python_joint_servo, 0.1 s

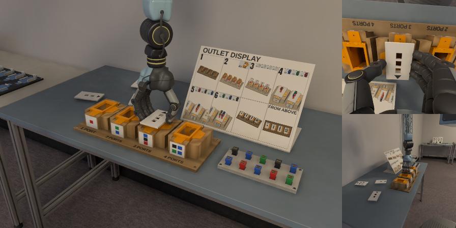R joints 15 69 0 115 9 -4 -128, 540 -128 94, 0 -1 -100, -23 97 -1, 65, tips 0 -46 176, 30 42 178, 0 42 178, -30 42 178. Torso joints 852. Camera -120 -791 577, 66 60 -46, 68 -74 1
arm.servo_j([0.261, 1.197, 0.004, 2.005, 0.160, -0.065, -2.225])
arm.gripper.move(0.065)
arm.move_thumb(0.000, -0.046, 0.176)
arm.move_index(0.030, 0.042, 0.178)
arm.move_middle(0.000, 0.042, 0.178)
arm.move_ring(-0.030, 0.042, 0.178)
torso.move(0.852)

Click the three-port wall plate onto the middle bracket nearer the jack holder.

arm.servo_j([0.262, 1.201, 0.005, 2.003, 0.159, -0.068, -2.225])
arm.gripper.move(0.050)
arm.move_thumb(0.000, -0.031, 0.174)
arm.move_index(0.030, 0.035, 0.177)
arm.move_middle(0.000, 0.034, 0.177)
arm.move_ring(-0.030, 0.034, 0.177)
